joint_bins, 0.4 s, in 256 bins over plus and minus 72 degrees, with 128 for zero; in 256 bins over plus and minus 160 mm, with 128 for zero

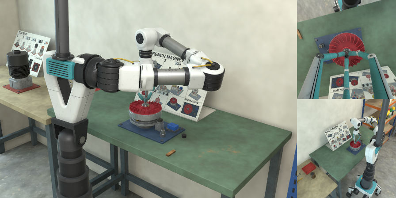R joints 88 56 -68 130 -81 106 -145, 343 -170 146, 0 0 -100, 77 64 0, 14, tips 0 -13 199, 12 7 199, -12 7 199. Torso joints 313. Base. Camera -994 -1008 791, 79 48 -38, 53 -85 1

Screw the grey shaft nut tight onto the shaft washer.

126 129 127 128 126 127 127 1 128 128 128 128 128 128 128 128 128 128 128 128 128
